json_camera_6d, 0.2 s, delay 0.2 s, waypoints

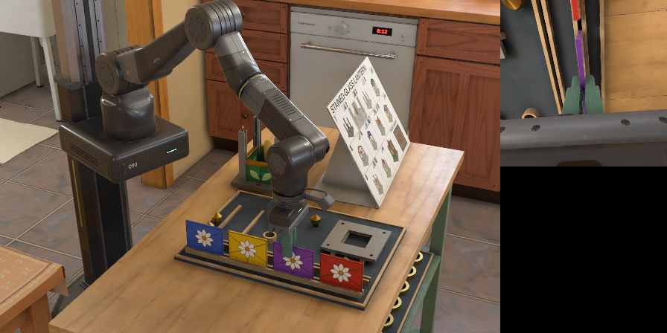R 84 182 1567, 2 89 46, -43 42 -80, 4. Base. Camera 958, -1 -89 -46
{"arm": {"position": [0.084, 0.182, 1.567], "rotation": [0.901, 0.183, -0.394, -0.434, 0.419, -0.797], "gripper": 0.004}, "base": [0.000, 0.000, 0.000]}

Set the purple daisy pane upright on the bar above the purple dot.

{"arm": {"position": [0.084, 0.164, 1.558], "rotation": [0.901, 0.192, -0.390, -0.434, 0.418, -0.798], "gripper": 0.000}, "base": [0.000, 0.001, 0.000]}
